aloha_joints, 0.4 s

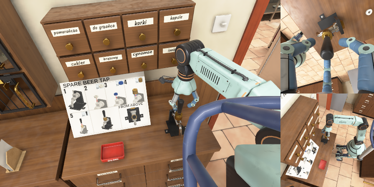R joints -7 3 74 -1 90 74, 449 47 212, 0 0 -100, 39 -92 0, 57, tips 0 -37 146, 32 18 146, -31 18 146. Torso joints 109. Base. Camera 48 345 746, 69 -20 -69, -33 -94 -6
[-0.120, 0.057, 1.293, -0.023, 1.574, 1.291, 0.40, 0.000, -0.037, 0.146, 0.032, 0.018, 0.146, -0.031, 0.018, 0.146, 0.109, 0.000, 0.000, 0.000]

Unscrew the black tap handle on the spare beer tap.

[-0.115, 0.103, 1.230, -0.022, 1.591, 1.286, 0.41, 0.000, -0.037, 0.146, 0.032, 0.018, 0.146, -0.032, 0.018, 0.146, 0.109, -0.016, 0.000, 0.000]
